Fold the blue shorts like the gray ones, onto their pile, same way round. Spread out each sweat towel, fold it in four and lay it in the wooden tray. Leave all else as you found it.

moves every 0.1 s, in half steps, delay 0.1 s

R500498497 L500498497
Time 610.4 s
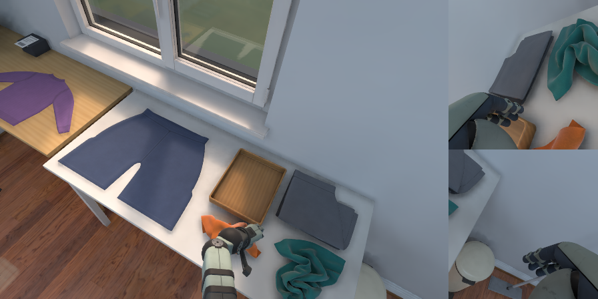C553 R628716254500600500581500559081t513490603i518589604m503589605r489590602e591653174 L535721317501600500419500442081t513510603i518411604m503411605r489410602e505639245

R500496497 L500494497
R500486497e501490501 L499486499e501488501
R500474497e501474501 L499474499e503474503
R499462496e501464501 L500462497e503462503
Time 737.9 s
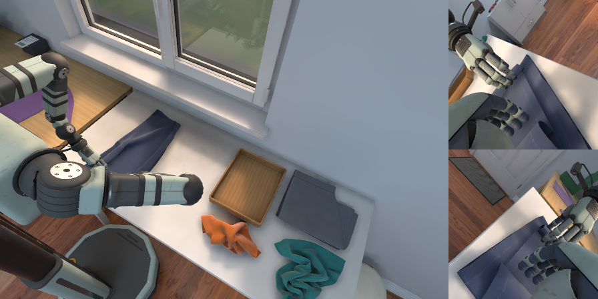C553 R405750378497600502419497559060t513503605i518575606m503575605r489575603e482665337 L374750405504600498415505553054t512494604i518427605m503427605r489427602e363642438

R499510499 L499510499
R499506499 L499504499
hold
L499500499
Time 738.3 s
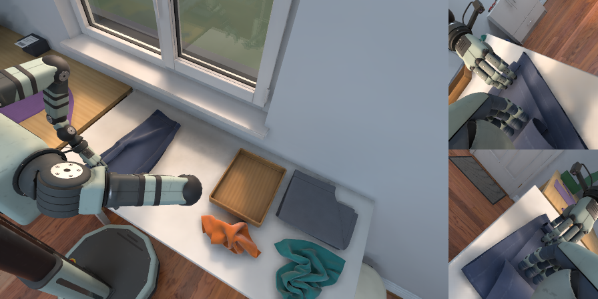C553 R405752378497600502419497559060t513503605i518575606m503575605r489575603e481666337 L374752404504600498415505553054t512494604i518427605m503427605r489427602e363644438

hold
Rt500501500m500498500r500499500 Lt500498500i500502500m500502500r500502500
R501500499t500503500i500499500m500499500r500496500 L497500500t500496500m500501500r500505500
R504500496t500514500i500493500m500496500r500495500 L494500500t501488500i500506500m500503500r500506500
R506498494t500502500i500498500m500497500r500498500 L493498501t500497500i500502500r500502500
R504498493t500503500i500496500m500495500r500497500 L493498501t500497500i500505500m500505500r500503500
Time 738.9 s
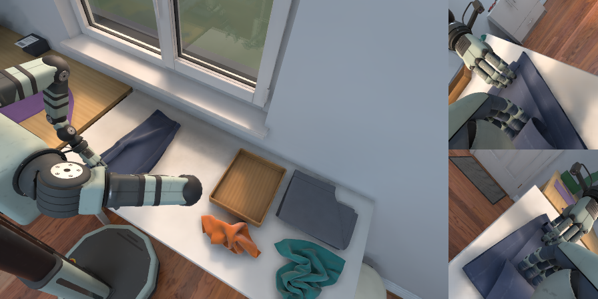C553 R405752378497600502419497559055t513507605i518573606m503574605r489572602e481666337 L374752405504600498415505553048t513490604i518430605m503428605r489431602e362644438

R503500494t500501500i500496500m500495500r500496500 L494498503i500504500m500505500r500503500
R504500496t500504500i500496500m500495500r500495500 L493500501t500497500i500505500m500505500r500505500
R504500496i500496500m500495500r500495500 L492500503t500496500i500504500m500505500r500504500
R504498496t500504500i500495500m500495500r500495500 L492500503t500494500i500504500m500502500r500505500
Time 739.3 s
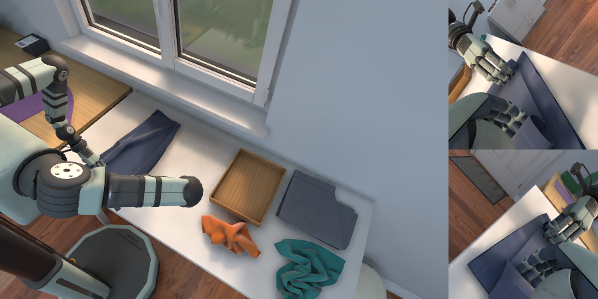C553 R406752377497600502419497559045t513511605i518568606m503568605r489568603e482665336 L372752405504600498415505553040t513487604i518435605m503434605r489434602e362644438

R504498493t500504500i500495500m500495500r500495500 L494500503t501480496i499512498m500506499r500505500
R506500494t500504500i500494500m500495500r500494500 L493500501t500499500i500502500m500502500r500503500
R506500494t500504500i500494500m500495500r500494500e503500489 L493498501t500500501i500503500m500505500r500504500
R506500494t500504500i500494500m500495500r500494500 L493498501t499503502i500502501m500504501r500505500
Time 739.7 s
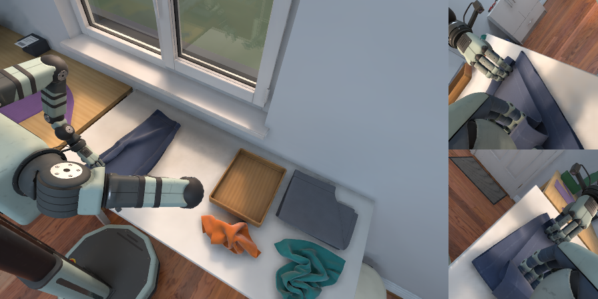C553 R408752376497600502419497559035t513515605i518563606m503563605r489563603e482665335 L371752406504600498415505553020t513474603i517443605m503439605r489440602e361645439

R503500494t500505500i500494500m500495500r500495500 L494500503m500505500r500505500
R504500496t500505500i500494500m500494500r500495500 L494500503t500495500i500505500m500505500r500505500
R506500494t500505500i500494500m500494500r500495500 L494500503t500495500i500505500m500506500r500504500
R506498494t500505500i500494500m500494500r500494499 L493498501t500495500i500505500m500505500r500505500
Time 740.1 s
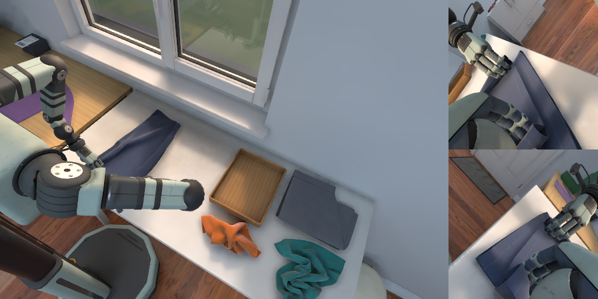C553 R409752375497600502419496559024t513520605i518556606m503557606r489556603e483665333 L370752407504600498415505553020t512477605i517445606m503443605r489445602e360645439

R506498494t500505500i500495500m500494500r500495499 L493498501t500495500i500505500m500505500r500504500
R503500494t500506500 L494500503t501491497i500506498m500503499r500505500
Rt500505499i500497499m500499499r500498500 L496500501t503476490i499515494m500508497r500506500
R499500499t501518494i499488496m500494498r500495500 Lt504467482i499520491m500511495
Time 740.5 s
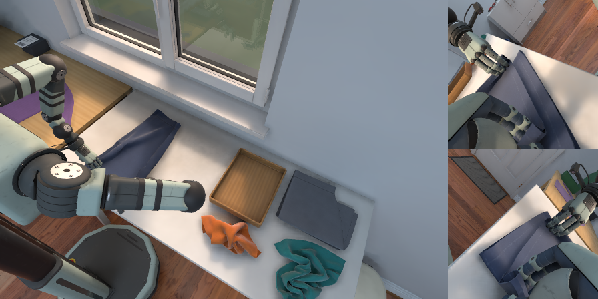C553 R410752374497600502419497559011t513526605i518550606m503550606r490550602e484664332 L369752408504600498415505553008t513471604i517451605m503449605r489450602e359645440

Rt503528487i499481492m500491496r500492500 Lt503476487i499515493m500508496
Rt504529485i499481491m501490496 Lt504474485i500518492m501508497
Rt505532478i499477487m501489494 Lt506468478i500523488m501510495r500502500
Rt506533477i501476487m501488494 Lt508467477m501511495
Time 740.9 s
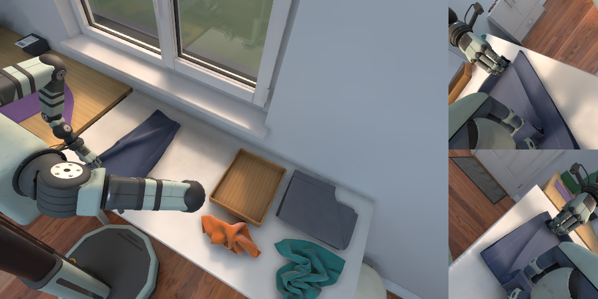C553 R410752374497600502419496559000t512535603i515545605m503547604r489544602e483664332 L369752408504600497415505553000t511464602i513452604m503452604r489455602e359645440

Rt506533477r500498500 Li501525487r500502500
Rt506533477i498475486m500487494 Lt506467477m501512495
Rr500498500 Lt506466476r500502499
Rt506534476i498474486m502487494r500498500 Lm501512494
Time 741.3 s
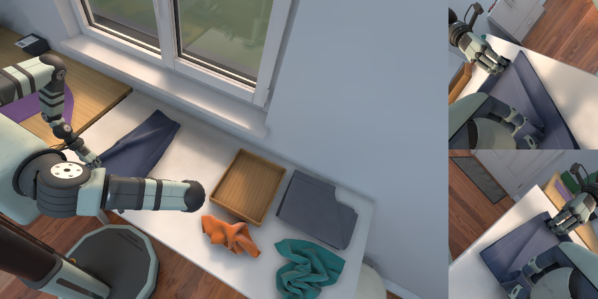C553 R410752374497600502419496559000t514536602i517545605m502546604r489542602e483664332 L369752408504600498415505553000t513464602i517453605m503452604r489456603e359645440

Rr500498500 Li499525487r500503499
Rt505534476i497473485 Lm500513494
Li499526486
hold
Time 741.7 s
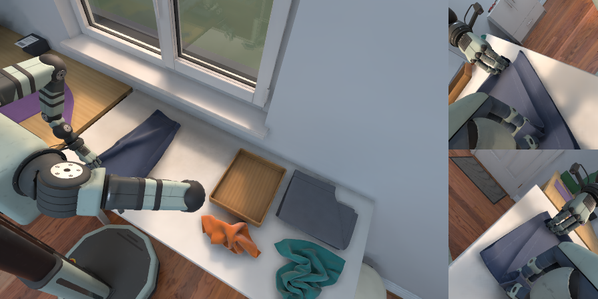C553 R410752375497600502419496559000t516536602i518545606m507544604r489540602e483664332 L369752408504600497415505553000t513464602i517453605m504453605r489457603e359645440

Lt506464475
Li499526486r501502500
R501498496 L497498500
R500494494 L497494500
R500488494 L497488500
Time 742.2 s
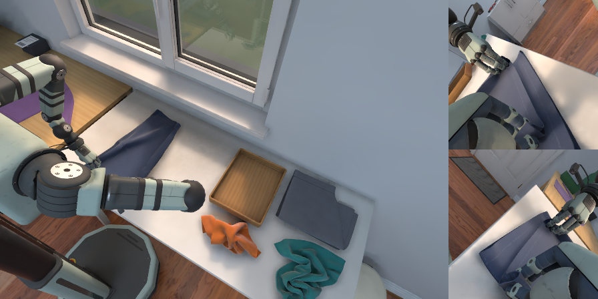C553 R410751375497600502419496559000t516536602i519545606m507544605r489540602e484664332 L369752408504600497415505553000t513464603i517453605m501454605r489458603e359645440

R499482496 L496482499i499527485
R497480494 L494480500r500502499
R497480494 L494478500
R494480494 L493480499
